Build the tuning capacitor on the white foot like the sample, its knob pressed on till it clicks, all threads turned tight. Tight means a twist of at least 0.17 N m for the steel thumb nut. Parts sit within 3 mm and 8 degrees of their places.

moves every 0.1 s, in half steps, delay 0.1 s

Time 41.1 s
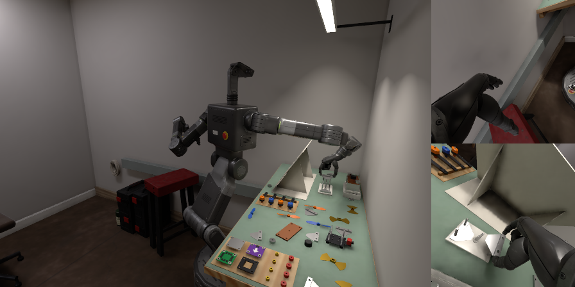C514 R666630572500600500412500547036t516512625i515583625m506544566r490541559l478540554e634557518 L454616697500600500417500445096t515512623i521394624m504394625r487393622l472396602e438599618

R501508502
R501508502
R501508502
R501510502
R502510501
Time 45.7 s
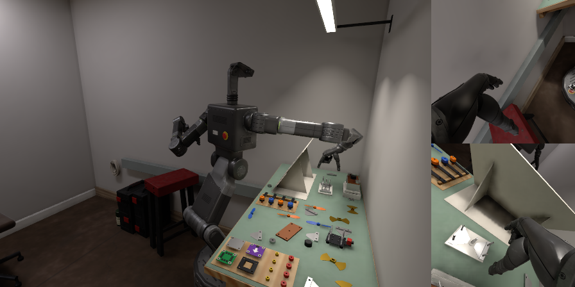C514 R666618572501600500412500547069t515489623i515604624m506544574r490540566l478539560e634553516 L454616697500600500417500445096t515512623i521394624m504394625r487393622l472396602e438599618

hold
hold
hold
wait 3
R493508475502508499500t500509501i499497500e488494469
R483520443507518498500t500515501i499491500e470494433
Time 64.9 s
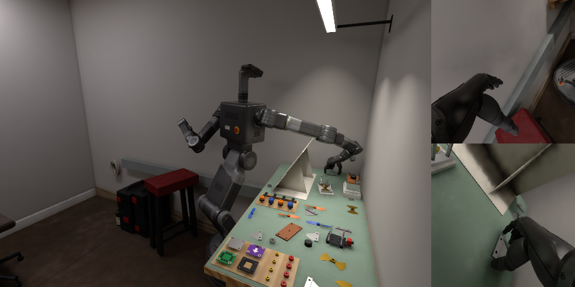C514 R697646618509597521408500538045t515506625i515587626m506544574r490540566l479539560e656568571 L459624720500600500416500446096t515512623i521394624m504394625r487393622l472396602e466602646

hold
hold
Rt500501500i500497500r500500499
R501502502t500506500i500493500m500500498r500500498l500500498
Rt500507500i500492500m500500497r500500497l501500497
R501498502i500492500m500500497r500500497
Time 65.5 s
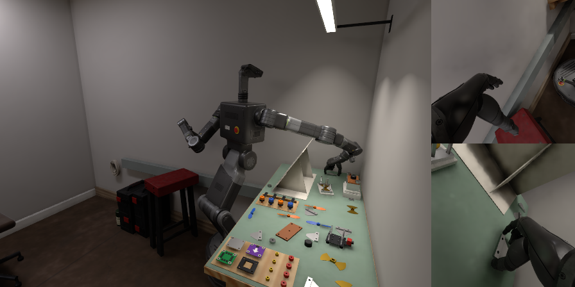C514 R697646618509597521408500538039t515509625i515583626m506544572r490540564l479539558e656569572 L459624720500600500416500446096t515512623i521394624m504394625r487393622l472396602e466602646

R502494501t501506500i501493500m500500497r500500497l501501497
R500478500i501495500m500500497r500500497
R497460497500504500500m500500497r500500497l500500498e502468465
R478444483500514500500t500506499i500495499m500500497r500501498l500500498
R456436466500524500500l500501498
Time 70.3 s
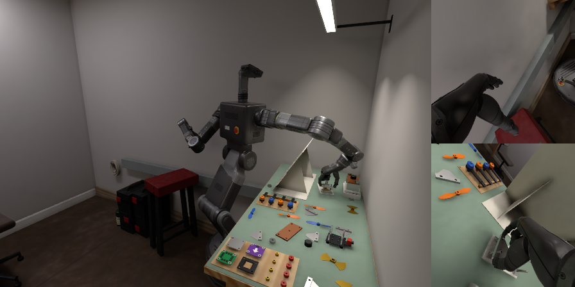C514 R655636548502600506404500529037t514510624i515581625m506544567r490542559l479541553e622548515 L459624720500600500416500446096t515512623i521394624m504394625r487393622l472396602e466602646

R501526504
R499522502
hold
R499504502
R501502502
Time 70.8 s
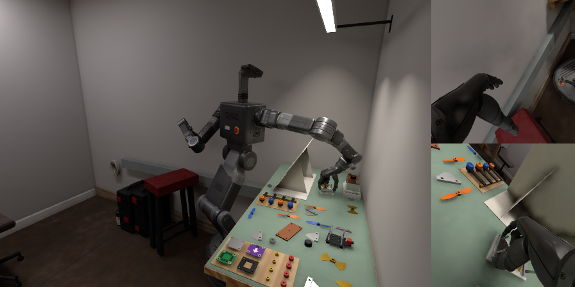C514 R655641548500600500404500529037t514510624i515581625m506544567r490542559l479541553e625550517 L459624720500600500416500447096t515512623i521394624m504394625r487393622l472396602e466602646

R501502502
Rt501506500i500495500
hold
hold
Rt500503500i500497500
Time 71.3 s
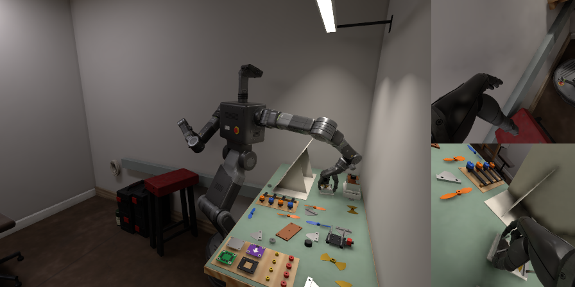C514 R655641548500600500404500529037t515510624i515581625m506544567r490542559l479541553e625550517 L459624720500600500416500446096t515512623i521394624m504394625r487393622l472396602e466602646

Rt499500500i501500500
Rt499499500i500501500
Rt500498500i500502500
Rt500497500i500502500
Rt500497500i500503500
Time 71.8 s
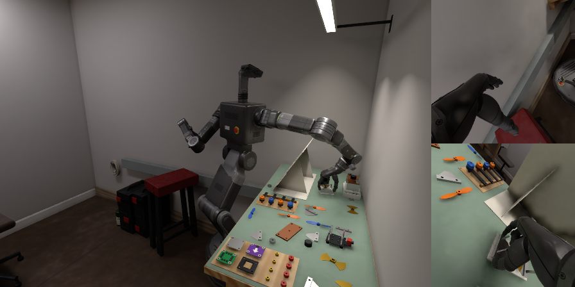C514 R655641548500600500404500529041t514508624i515584625m506544567r490542559l479541553e625550517 L459624720500600500416500446096t515512623i521394624m504394625r487393622l472396602e466602646

Rt500497500i500504500m500500502r500500502l500500502
Rm500500505r500498503l500498503
Rm500500506r500498504l501498503
Rm500500505r500498503l501498503
R501484502r500500502l500500502
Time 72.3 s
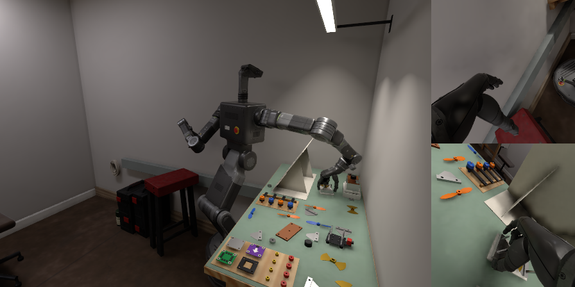C514 R655641548500600500404500529045t514505624i515587625m506544573r490539563l479538557e625550517 L459624720500600500416500446096t515512623i521394624m504394625r487393622l472396602e466602646

R501456502t501501500r500500502l500500502
R501430502m500500501
R499416502r500500502l500500501
R497418518504512499500l500501501
R493424544514532496500r500501501
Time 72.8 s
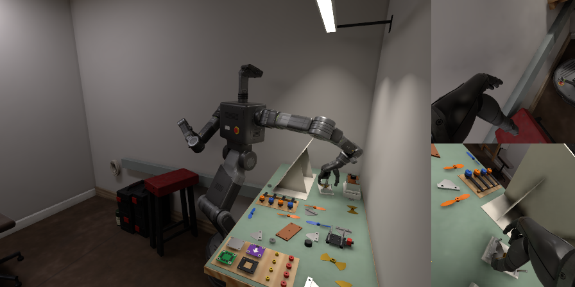C514 R655628548500600500404500529045t515506624i515587625m506544574r490540565l478538559e619547513 L459624720500600500416500446096t515512623i521394624m504394625r487393622l472396602e466602646

R498442572521546492500
R513462591524548488500
R531480601524540488500
R545490603523528486500
R556498602521516485500
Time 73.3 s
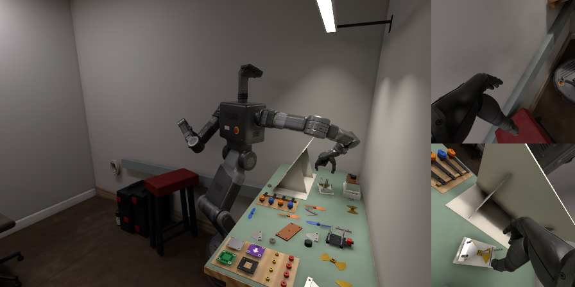C514 R658618567511598515419500558045t515506624i515587625m506544574r490540566l478539559e616546511 L459624720500600500416500446096t515512623i521394624m504394625r487393622l472396602e466602646

R560504601518506487500
R561510597516500488500
R561514597516494488500
R562516595514488489500
R560518595513484491500e575518565
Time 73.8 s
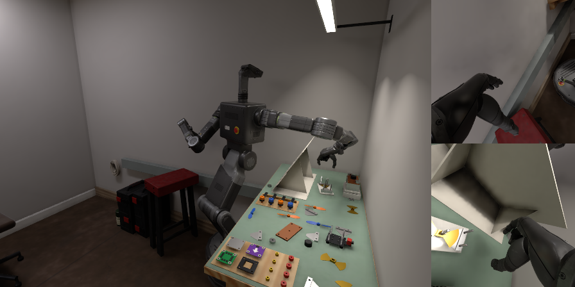C514 R672620590521594529420499560045t515506624i515587625m506544574r490540566l478539559e630550521 L459624720500600500416500447096t515512623i521394624m504394625r487393622l472396602e466602646

R557522598510478493500e574518576
R552524601510476493500e575516586
R543526604508472494500e569524593
R531528607506468495500e564528602
R512530608505466497500e555530604
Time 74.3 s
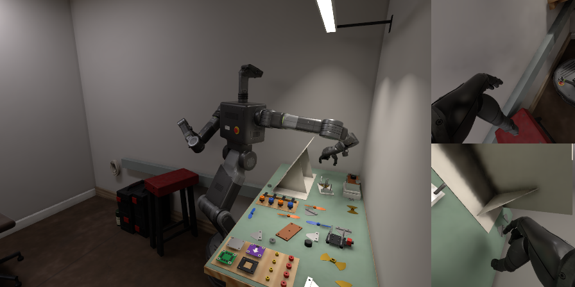C514 R684625614519590540410499544045t515506624i515587625m506544574r490540566l478539559e648555542 L459624720500600500416500446096t515512623i521394624m504394625r487393622l472396602e466602646

R495532609502464499500
R472532602498468499500
R450530594496472499500
R435528581494478500500e513512554
R427528566494484500500e509508540
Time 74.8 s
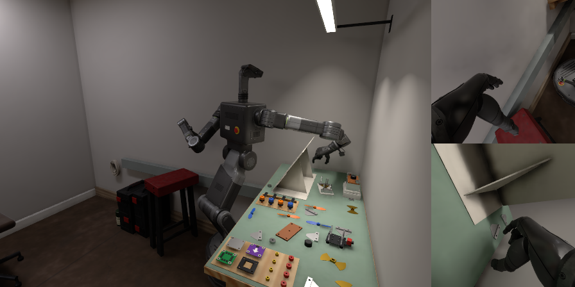C514 R677634639507590543401500517045t515506624i515587625m506544574r490540566l478539559e655561563 L459624720500600500416500447096t515512623i521394624m504394625r487393622l472396602e466602646

R434528549494490500500e505506526
R449526531496494501500e502508515
R470520516
hold
R498504501
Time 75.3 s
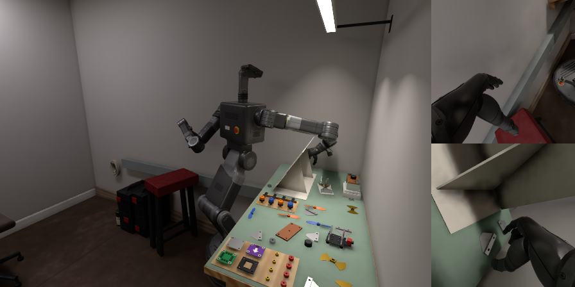C514 R666639646505591540401500512045t515506624i515587625m506544574r490540566l478539559e656563567 L459624720500600500416500446096t515512623i521394624m504394625r487393622l472396602e466602646

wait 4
R502500501
hold
hold
R502514499
R502528499
R502536499
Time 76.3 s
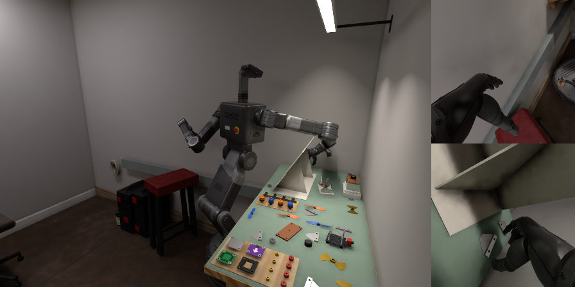C514 R666642646504591541401500512045t515506624i515587625m506544574r490540566l478539559e656564567 L459624720500600500416500446096t515512623i521394624m504394625r487393622l472396602e466602646

R504532501
R502524501
R501514502
R499508502
hold
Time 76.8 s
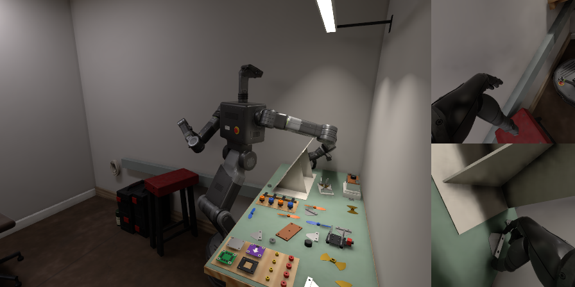C514 R666646646505591541401500512044t515506624i515587625m506544574r490540566l478539559e656567568 L459624720500600500416500447096t515512623i521394624m504394625r487393622l472396602e466602646

hold
hold
Rt500505500i500494500
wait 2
R502502501t501505500i501494500
hold
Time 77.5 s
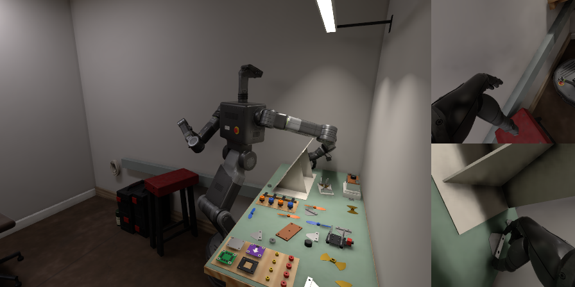C514 R666647646505591541401500512040t514508624i514583625m506544574r490540566l478539559e656567569 L459624720500600500416500446096t515512623i521394624m504394625r487393622l472396602e466602646

Rt501505500i501494500
Rt501501500i501499500
Rt501505500i501495500m500500499r500500499l501500499
Rt501506500i501494500m500500497r500500497l501500497
R502498501i501493500
R502488501t501506500m500500497r500500497
R504472499498502499500t501506500m500500497r500500497l500500498
R517458490500508500500e502470480
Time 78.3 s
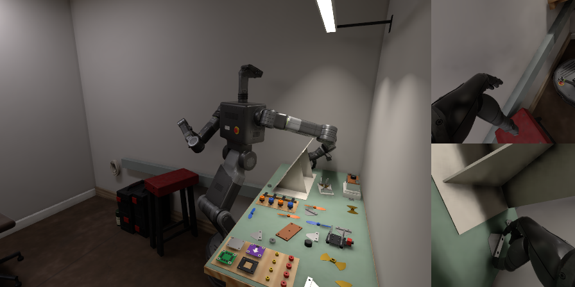C514 R666645646505591540401500512037t515510624i515581625m506544570r490540562l479539556e656566568 L459624720500600500416500446096t515512623i521394624m504394625r487393622l472396602e466602646

R538450476500518500500m500500497r500501498l500501498
R558450459500532500500
R568452447499542502500
R565454434499552502500m500500499r499501499l500500499
R553456424500560500500
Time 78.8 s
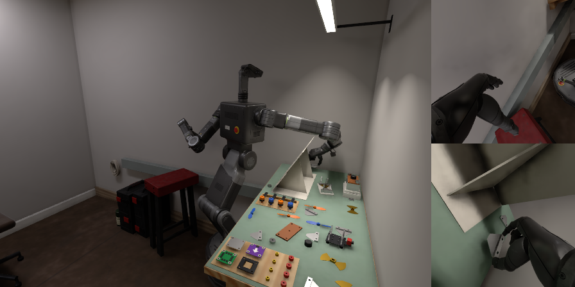C514 R677634638513591538406500533037t515510624i515581625m506544567r490541560l479540554e654559556 L459624720500600500416500447096t515512623i521394624m504394625r487393622l472396602e466602646

R532460411500560500500e456464393
R508464407500552500500
R487472402500538500500
R470478404500522500500
R461484405500508500500
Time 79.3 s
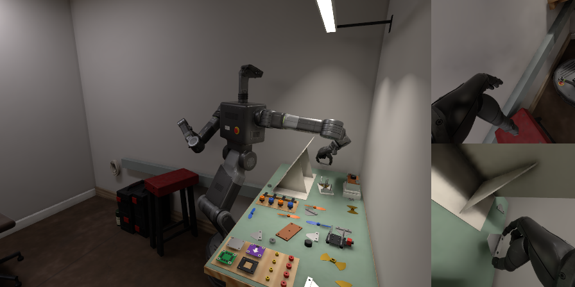C514 R681626615528591530427500568037t515510624i515581625m506544567r490542559l478540554e640553531 L459624720500600500416500446096t515512623i521394624m504394625r487393622l472396602e466602646

R456488406500494500500
R455492406498482499500
R455494406499472502500
R457498404499466502500
R460502403499460502500
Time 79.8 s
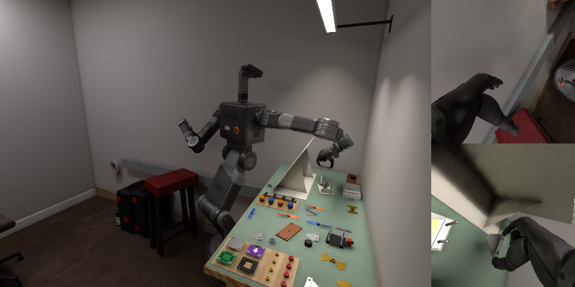C514 R670624592525591533421500561037t515510624i515581625m506544567r490542559l478540554e627549518 L459624720500600500416500446096t515512623i521394624m504394625r487393622l472396602e466602646

R465506406498456499500
R472510419498454499500
R482516441498462501500
R491524466499476502500
R498524487
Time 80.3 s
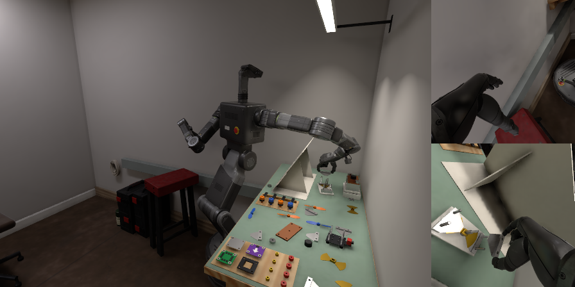C514 R663627573513591539405500531037t515510624i515581625m506544567r490542559l478540554e623549516 L459624720500600500416500446096t515512623i521394624m504394625r487393622l472396602e466602646

hold
hold
hold
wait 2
R503498505
hold
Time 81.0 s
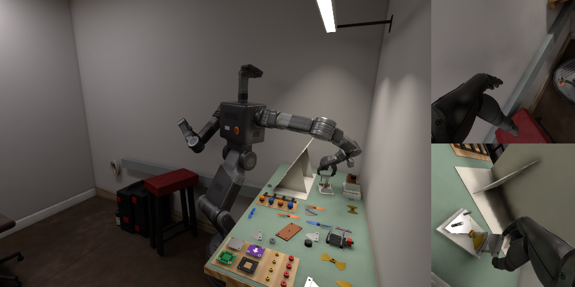C514 R662629572512591539405500530037t515510624i515581625m506544567r490542559l478540554e624549516 L459624720500600500416500446096t515512623i521394624m504394625r487393622l472396602e466602646

hold
hold
R499496504500498500500
R496496505
R496500505
hold
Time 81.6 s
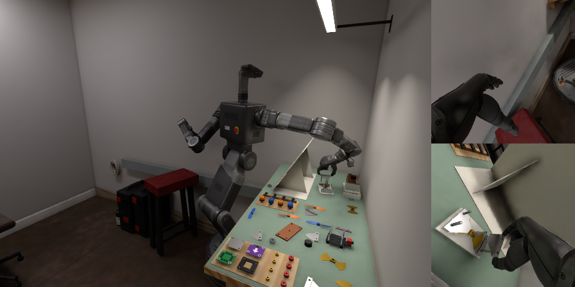C514 R662628573512591539404500529037t515510624i515581625m506544567r490542559l478540554e624549516 L459624720500600500416500446096t515512623i521394624m504394625r487393622l472396602e466602646

R499506502
R501506502
R501508502
R501506502
R501508502
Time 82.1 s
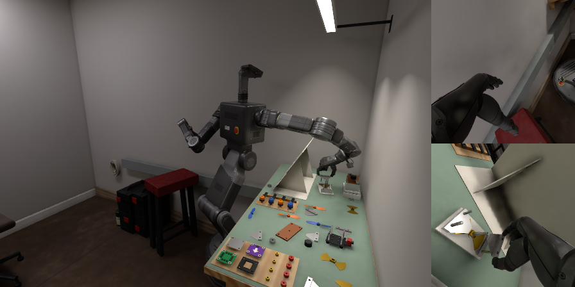C514 R662630573512591539404500530037t515510624i515581625m506544567r490542559l478540554e624549517 L459624720500600500416500446096t515512623i521394624m504394625r487393622l472396602e466602646

R501508504
R499510504
R501510502498500501500t500505500i500493500m500500499
R503512503489500503500
R505512506480500505500t500504500
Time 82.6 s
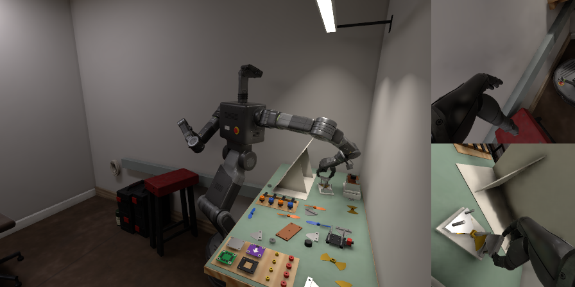C514 R662633573511592537404499529030t515516624i515578626m506544566r490542559l478540554e626550518 L459624720500600500416500446096t515512623i521394624m504394625r487393622l472396602e466602646

R504510507473500507500
R504508507468500509500
R502508507468500509500
R502508509468500509500t502505499e535506529
R502508509468500509500e533502530
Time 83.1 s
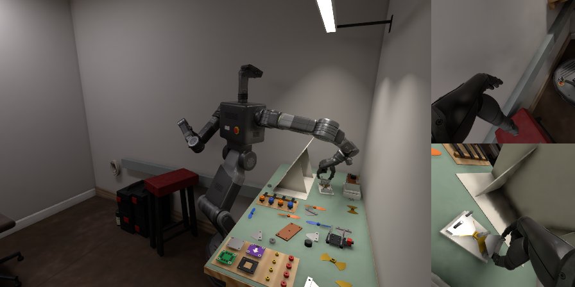C514 R662635573505598517404500529030t514515624i515577626m506544566r490542559l478540554e632552523 L459624720500600500416500446096t515512623i521394624m504394625r487393622l472396602e466602646

R502510507468500509500
R501520504479500506500
R501528502491500504500
R499526502
R499516502
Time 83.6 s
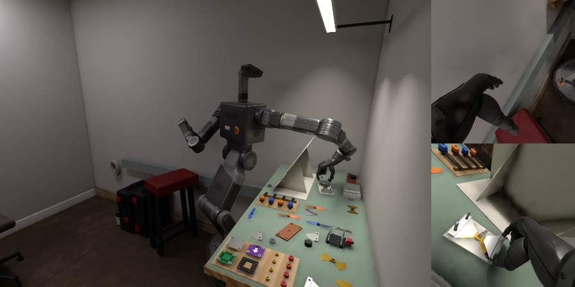C514 R662639574500600500404500529030t515516624i515577626m506544566r490542559l478540554e638553528 L459624720500600500416500447096t515512623i521394624m504394625r487393622l472396602e466602646

R500510500
R500510500t500504500
hold
hold
R500502500t500502500i500497499
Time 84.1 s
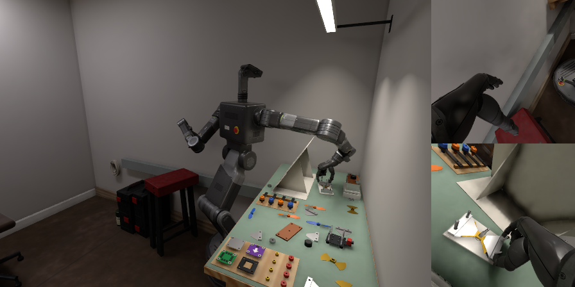C514 R662639574501600499404501529030t515515624i515577626m506544566r490542559l478540554e638553528 L459624720500600500416500446096t515512623i521394624m504394625r487393622l472396602e466602646

R500494500t500501500i500501500
R500490500t500499500
R499486502t500498500i500502500
R499480502t500497500i500502500
R501470504t500497500i500503500
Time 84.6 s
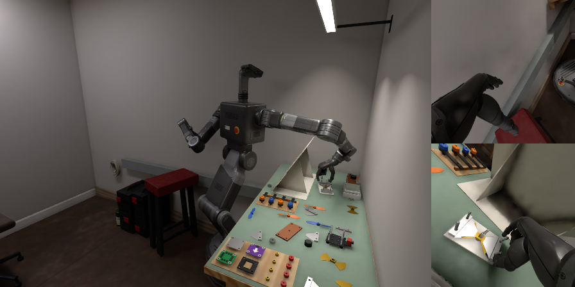C514 R662637573500600500404500529033t515513624i515579626m506544566r490542559l478540554e637553528 L459624720500600500416500447096t515512623i521394624m504394625r487393622l472396602e466602646

R501452502t500492500i500509500m500500503r500500502l500500502
R501434502t500495501i500507500m500500506l500499504
R501424502m500500506
R501424504m500500505r500500502l501499503
R501440504r500500502l501499502
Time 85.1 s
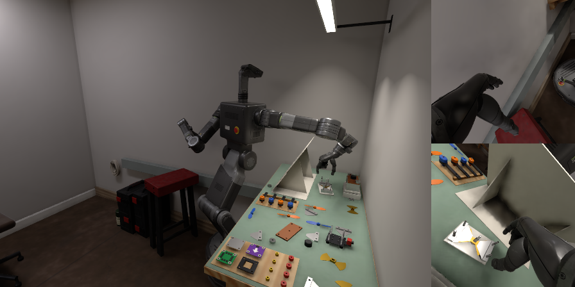C514 R662623573500600500404500529043t515507625i515586626m506544572r490542562l478539557e633550524 L459624720500600500416500446096t515512623i521394624m504394625r487393622l472396602e466602646

R501460502r500500502l501500502
R501480502m500500501r500500502
hold
hold
Rr500499501
hold
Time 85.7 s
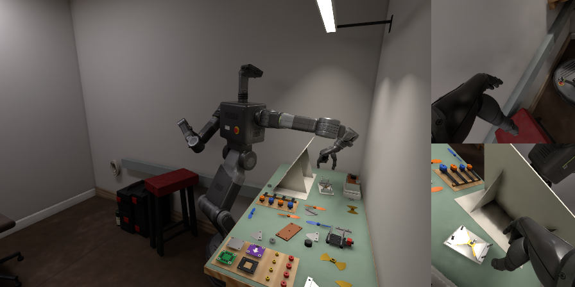C514 R662618573500600500404500529043t515507625i515586626m506544574r490541565l479539559e633549523 L459624720500600500416500446096t515512623i521394624m504394625r487393622l472396602e466602646

Rt500499500i500501500
Rt500495500i500506500
Rt500489500i500513500
Rt500484499i500516499r500500501
Rt500486498i500512498
Ri501506498
hold
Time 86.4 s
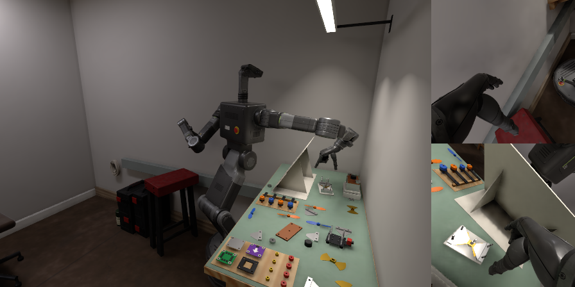C514 R662618573500600500404500529068t515490624i515604624m506544574r490541566l479539559e633549523 L459624720500600500416500446096t515512623i521394624m504394625r487393622l472396602e466602646

hold
hold
hold
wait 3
R503484497498518501500t500509502i499495501
R505472489498540501500t500515502i499490501
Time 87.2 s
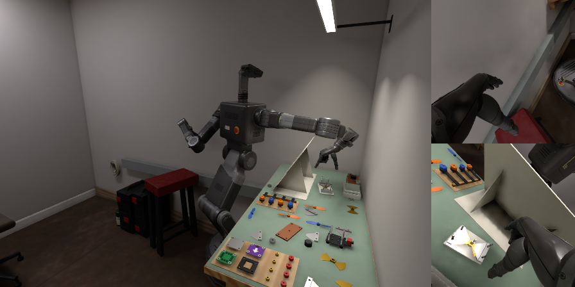C514 R662617573500600500405500532067t515490623i515601625m506544574r490541566l479539559e632549523 L459624720500600500416500446096t515512623i521394624m504394625r487393622l472396602e466602646

R507462475496570501500t500515499i499490500
R508462467495590503500t500511495i500496499
R508462459497606503500t500509489
R508466457499608504500t501511484i500495490e404498443 Le499500502
R507472454499608504500t501510487i500491486
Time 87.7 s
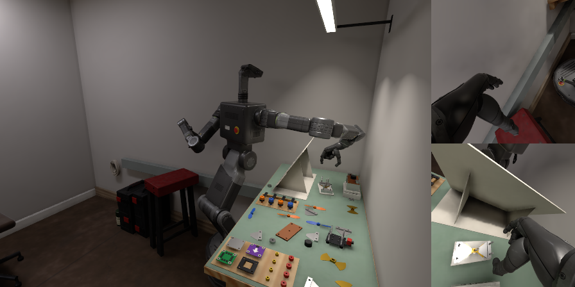C514 R664609564497600498450500587039t516512614i515588625m506544574r490541566l479539559e616547511 L459624720500600500416500446096t515512623i521394624m504394625r487393622l472396602e466602646

R506476452499608502500t501512492i501490483
R504480449499608502500t501510497i502491489
R504484445500610500500t501505499i502490495e382490468
R502490442500612500500i501490499e382486476
R501496438498612499500i500495500e388480484
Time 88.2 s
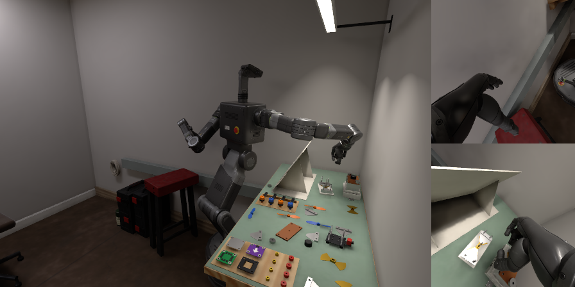C514 R665605552495600502537500593019t517523606i517571607m506544574r490541566l479539559e590545503 L459624720500600500416500446096t515512623i521394624m504394625r487393622l472396602e466602646

R502502436498608499500i501496500
R503510432499606498500i500498500
R502522434497598497500t500503500
R501526438497586497500t500501500e466440509
R501534440496580499500e480472505
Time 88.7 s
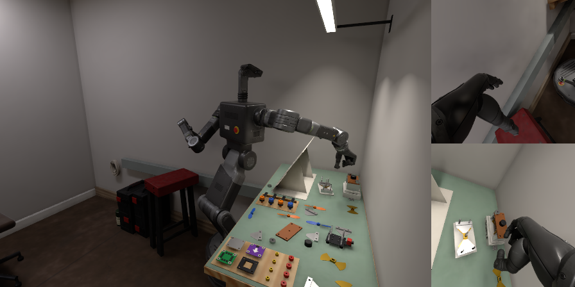C514 R665609534499600502595500530015t517525606i517567608m506544574r490541566l479539559e575534503 L459624720500600500416500446096t515512623i521394624m504394625r487393622l472396602e466602646

R504550430496580499500e484512499
R505562424496580499500t500503499i500497499m500500498r500500498l500500499e489546495
R509582419496576501500t500501500i500499500m499500500r500499500l500499500e502568492
R511598418496572501500t500503499i500497499m500500499r500500499l500500499e512580493
R513604427496558501500t500501501i500501501m500500501r500500501l500500501
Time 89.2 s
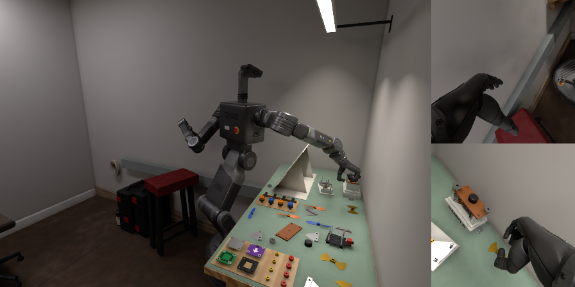C514 R666627515500600500595501470012t517527606i518565607m506543573r490540565l478539559e575543502 L459624720500600500416500446096t515512623i521394624m504394625r487393622l472396602e466602646

R512602439498544499500
R508580457498528499500
R505558474498516499500
R505534489
R503514497
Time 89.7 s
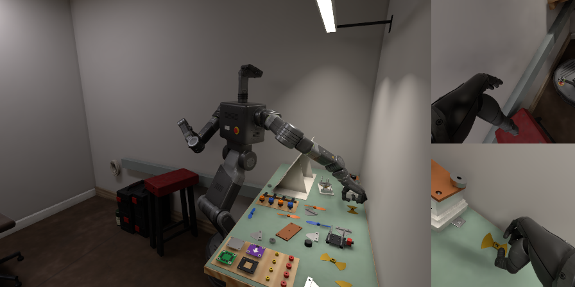C514 R668643507500600500589500454013t517527607i517567608m506543574r490540566l478539560e581554502 L459624720500600500416500446096t515512623i521394624m504394625r487393622l472396602e466602646

hold
hold
R499500502
R501512504
R501524504502502501500
R503530505
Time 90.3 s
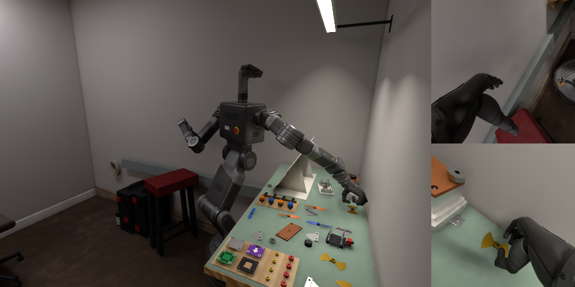C514 R668645507500600499589500454013t517527607i517567608m506543574r490540566l478539560e582555502 L459624720500600500416500446096t515512623i521394624m504394625r487393622l472396602e466602646

R501530502
R501522502e501518502
R499514504e498512501
Re496508501
R499502502
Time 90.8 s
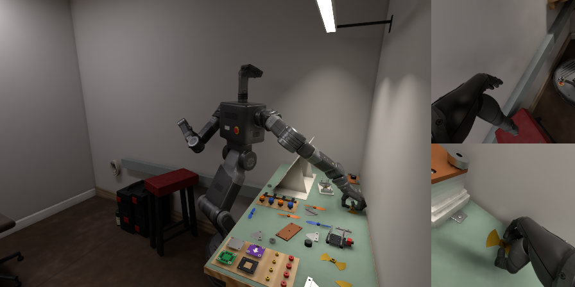C514 R668651507500600501588501453013t517527607i517567608m506543574r490540566l478539560e583558503 L459624720500600500416500446096t515512623i521394624m504394625r487393622l472396602e466602646

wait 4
R499500502
hold
hold
Rt500503500i500497500
Rt500505500i500495500
hold
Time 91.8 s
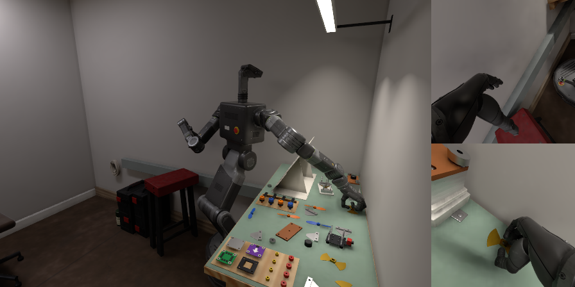C514 R668651507500600501588500453009t517529607i518564608m506543574r490540566l478539560e583558503 L459624720500600500416500446096t515512623i521394624m504394625r487393622l472396602e466602646

Ri501495500
Ri501495500
Rt501502499i501495500
Rt500502499i500495500
Rt501499499i500499499
Rt500502498i500497498m500500499r500500499l501500499
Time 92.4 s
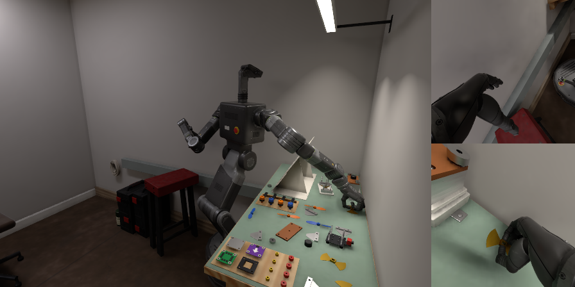C514 R668651507500600501588500453003t517532607i518559608m506543574r490540566l478539560e583558503 L459624720500600500416500446096t515512623i521394624m504394625r487393622l472396602e466602646

Rt501505497i501496497m500500497r500500497l501500497
R501498502i501495498
R501494502t500505498i501494498m500500497r500500497l501500497
R501490502t500505498m500500497r500500497l501501497
R501474504500498500500m500500497
